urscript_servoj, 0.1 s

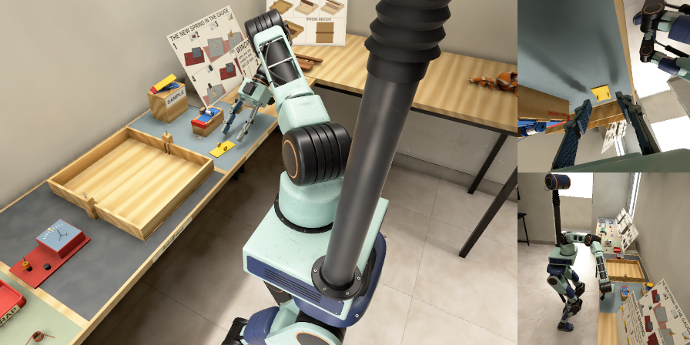R joints 44 69 -22 65 50 96 24, 424 -310 47, 14 75 -64, -98 19 0, 56. Torso joints 349. Base. Camera -118 492 732, 36 -65 -67, -87 -48 0
servoj([0.7685, 1.2058, -0.3891, 1.1266, 0.8741, 1.6800, 0.4146])
rq_move(152)
set_torso([0.349])
set_base([0.000, 0.000, 0.0000])

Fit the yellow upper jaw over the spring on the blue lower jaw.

servoj([0.7678, 1.2087, -0.3873, 1.1262, 0.8756, 1.6758, 0.4124])
